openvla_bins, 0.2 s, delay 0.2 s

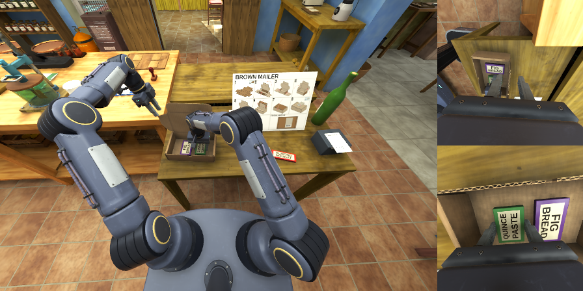R -101 14 831, 0 58 81, -100 -4 3, 59. L -304 -170 719, 27 57 77, 4 -81 58, 34. Base. Head 2 54. Camera 704, 0 -58 -82

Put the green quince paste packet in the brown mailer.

128 128 128 128 128 128 172 128 128 128 128 128 128 80 128 128 128 128 128
